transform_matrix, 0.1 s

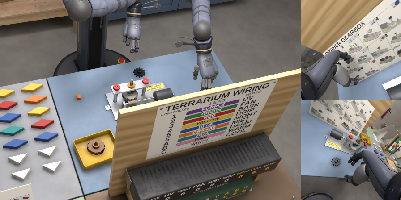R 402 -10 123, 1 0 -100, 91 -42 1, 40, tips 15 19 124, 24 74 125, 6 74 126, -10 40 66, -22 39 60. L 769 103 222, 0 0 -100, -100 7 0, 59, tips 15 -10 124, 24 -83 126, 7 -83 125, -10 -40 66, -21 -39 59. Camera 1674 -745 1571, -52 36 -78, 43 89 13
right matrix: 0.417 0.909 0.006 0.402 0.909 -0.417 -0.001 -0.010 0.001 0.006 -1.000 0.123; gripper: 0.040; thumb: 0.015 0.019 0.124; index: 0.024 0.074 0.125; middle: 0.006 0.074 0.126; ring: -0.010 0.040 0.066; little: -0.022 0.039 0.060
left matrix: -0.073 -0.997 0.000 0.769 -0.997 0.073 0.000 0.103 0.000 0.000 -1.000 0.222; gripper: 0.059; thumb: 0.015 -0.010 0.124; index: 0.024 -0.083 0.126; middle: 0.007 -0.083 0.125; ring: -0.010 -0.040 0.066; little: -0.021 -0.039 0.059

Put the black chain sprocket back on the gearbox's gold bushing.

right matrix: 0.335 0.942 0.002 0.388 0.942 -0.335 0.000 -0.002 0.001 0.002 -1.000 0.104; little: -0.021 0.039 0.059
left matrix: -0.072 -0.997 0.001 0.769 -0.997 0.072 0.000 0.103 0.000 -0.001 -1.000 0.222; thumb: 0.015 -0.009 0.124; middle: 0.007 -0.084 0.125; ring: -0.010 -0.040 0.065
